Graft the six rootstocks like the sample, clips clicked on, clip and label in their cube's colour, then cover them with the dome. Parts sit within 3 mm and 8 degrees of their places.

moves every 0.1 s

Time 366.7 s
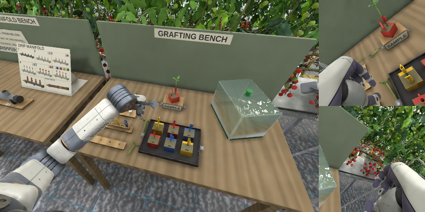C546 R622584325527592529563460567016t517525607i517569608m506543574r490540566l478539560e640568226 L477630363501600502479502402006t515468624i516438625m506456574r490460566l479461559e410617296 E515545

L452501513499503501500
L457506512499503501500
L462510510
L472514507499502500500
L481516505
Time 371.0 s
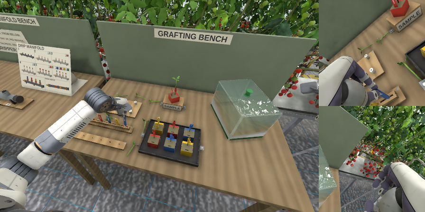C546 R622584325527592529563460567016t517525607i517569608m506543574r490540566l478539560e639568227 L456641369500600500474500403000t515461624i517449626m506456568r490460561l479460555e395613287 E515545

L500498500m500500499r499499499l500499499
hold
hold
L502494500
L505488499
L514477497500499499500
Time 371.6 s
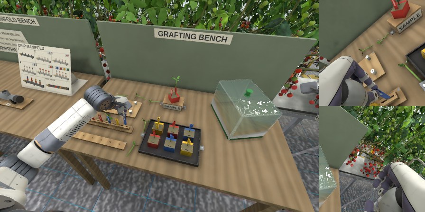C546 R622584325527592529563460567016t517525607i517569608m506543574r490540566l478539560e640568226 L457638369500600500474500403000t515461624i517449626m506456567r490459560l478459554e395612288 E515545

L524471494501498499500
L539467491501497499500
L550469489501497499500
L558473487501497499500
L561479487502496499500
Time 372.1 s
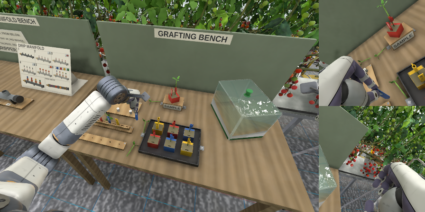C546 R622584325527592529563460567016t517525607i517569608m506543574r490540566l478539560e639568227 L476624365502600502478502402000t515461624i517449626m506456567r490459560l478459554e408614298 E515545

L563485486502496499500
L565490485502496499500
L564496485501497499500
L565502485501497499500e553503511
L563508485502497499500e551503506
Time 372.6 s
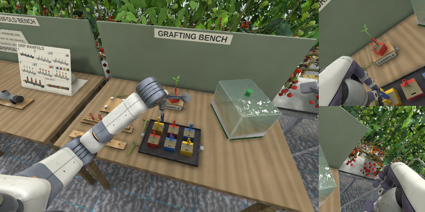C546 R622584325527592529563460567016t517525607i517569608m506543574r490540566l478539560e639568227 L506620358503600505484505401000t515461624i517449626m506456567r490459560l478459554e435617307 E515545

L562514485502496499500e548503502
L558522486502496498500e539500502
L552527488502496498500e532499500
L537530492e522503496
L524528494501498499500e515507492
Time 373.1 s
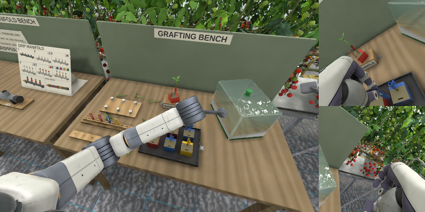C546 R622584325527592529563460567016t517525607i517569608m506543574r490540566l478539560e639568227 L532630352504600508491508401000t515461624i517449626m506456567r490459560l478459554e453618307 E515545

L512523497
L505517498
L501509500
hold
hold
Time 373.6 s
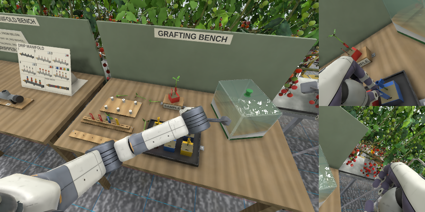C546 R622584325527592529563460567016t517525607i517569608m506543574r490540566l478539560e639568227 L536637351505600509492509401000t515461624i517449626m506456567r490459560l478459554e454620305 E515545

hold
L500502500500501500500
L500503501
L499504501500501500500
L499503501
L500503500
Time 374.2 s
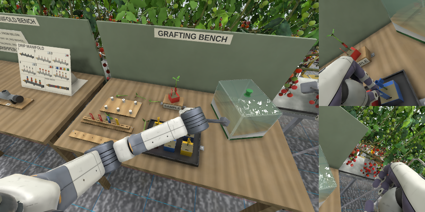C546 R622584325527592529563460567016t517525607i517569608m506543574r490540566l478539560e639568226 L536638352505599509490509401000t515461624i517449626m506456567r490459560l478459554e454620305 E515545

L500503500
L500505500
L500505500
hold
L500501500
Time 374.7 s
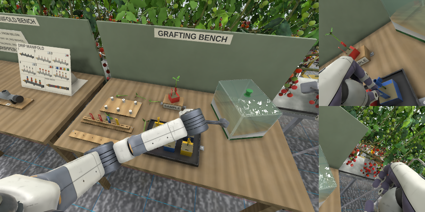C546 R622584325527592529563460567016t517525607i517569608m506543574r490540566l478539560e639568227 L536640352505600509491509401000t515461624i517449626m506456567r490459560l478459554e454621304 E515545

hold
Lt502493498i501505498r500499499
hold
L500502500
L500505500
L500507500
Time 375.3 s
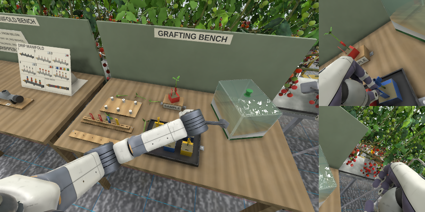C546 R622584325527592529563460567016t517525607i517569608m506543574r490540566l478539560e639568227 L536641352505600509491509401000t515461624i517448626m506456567r490458559l478459554e453621304 E515545

L500507500
L500506500
L500505500
L500503500
hold
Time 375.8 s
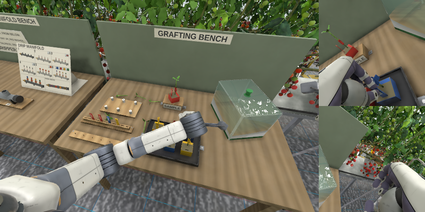C546 R622584325527592529563460567016t517525607i517569608m506543574r490540566l478539560e639568227 L536644352505600509491509401000t515461624i517448626m506456567r490458559l478459554e453622303 E515545

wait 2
Lt501497499i501503499
Lt499500500i500501500
Lt500502500i500498500
Lt500504500i499496500
Lt500507500i498489500m500500502r500500502l500501501
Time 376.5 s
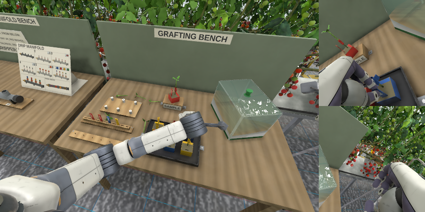C546 R622584325527592529563460567016t517525607i517569608m506543574r490540566l478539560e639568227 L536644352505600509491509401000t515463624i517448626m506456567r490458559l478459554e453622303 E515545

Lt500507500i498486500m500500505r500500503l500502503
Lt500503500i499493498m500500506r500499503l500501504
Li499492500r500500502l501501504
L500498502t500498500i499492501m500500502r500500502l501500502
L500494501t500499500i498491502m500500502r500500502l501500502
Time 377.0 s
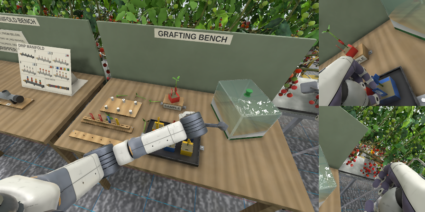C545 R622584325527592529563460567016t517525607i517569608m506543574r490540566l478539560e640568227 L536643351505599509490509401003t515468624i516444623m506456573r490458563l479461558e453622303 E515545

L497487500i498490502r500500502
L493479498i498491502r500501501l500500501
L479476501500501500500r500501501
L459477505499502501500i500502500e465494507
L442483511498503501500i501504500r500501501e449493505
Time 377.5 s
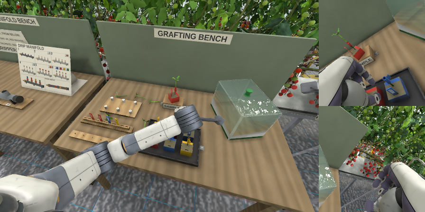C546 R622584325527592529563460567016t517525607i517569608m506543574r490540566l478539560e639568227 L530636351505599509490509401008t515468624i515434626m506456575r490459565l479461560e447620305 E515545

L433488514498503501500i501504500e440492501
L431493516i500503500r500501501e438492495
L431495517499502501500
L432496517499502501500
L431498517498503501500
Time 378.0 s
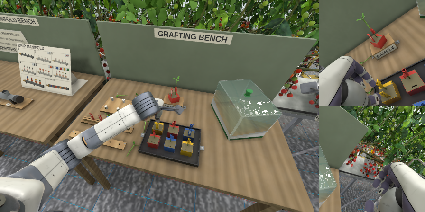C546 R622584325527592529563460567016t517525607i517569608m506543574r490540566l478539560e640568226 L499631358504600506486507401005t515468624i515439626m506456574r490460566l479461560e418616302 E515545

L431498517
L430499518499502501500
L432500518499502501500e447472480
L433501518499502501500
L432501518499502501500
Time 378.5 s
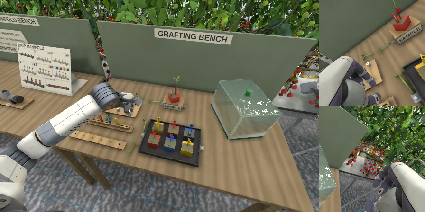C546 R622584325527592529563460567016t517525607i517569608m506543574r490540566l478539560e640568226 L463631367503600504481504402005t515468624i515439626m506456574r490460566l479461560e392604293 E515545

L431501518499502501500
L431502518499502501500
L431503518499502501500
L432505518499503501500
L434508518499503501500
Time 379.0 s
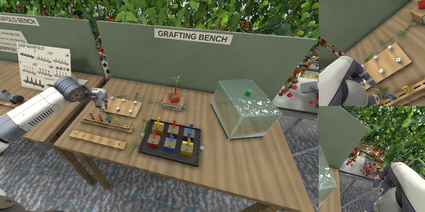C546 R622584325527592529563460567016t517525607i517569608m506543574r490540566l478539560e640568226 L430632376501600502477502403005t515468624i515439626m506456574r490460566l479461560e376589283 E515545

L440511516499502501500
L451515513499502501500
L469515508499501501500
L484515504
L494512501
